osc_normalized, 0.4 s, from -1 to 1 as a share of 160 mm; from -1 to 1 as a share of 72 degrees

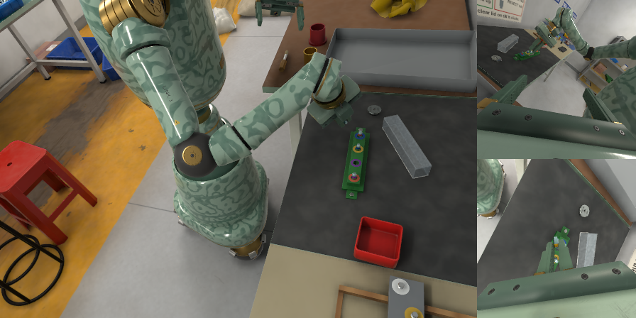R 484 -247 84, 28 34 -90, 79 45 42, 10. L 334 48 199, 6 -96 -28, -94 -15 31, 110. Base. Camera 398 -884 682, -20 64 -74, 98 10 -18

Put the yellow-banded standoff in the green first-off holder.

[0.018, -0.116, 0.030, -0.137, -0.162, 0.087, 0.87, 0.000, 0.000, 0.000, 0.000, 0.000, 0.000, -1.00, 0.000, 0.000, 0.000]
